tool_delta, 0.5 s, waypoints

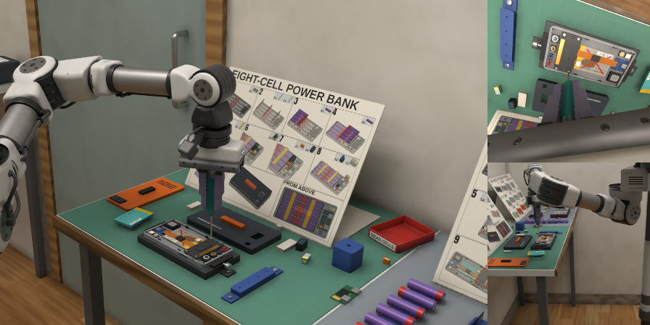R -43 509 1040, 0 100 0, -97 0 23, 14. Base. Camera 1466, 1 38 92, 100 -3 0

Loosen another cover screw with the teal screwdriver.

R500499499499500638486 B499500500
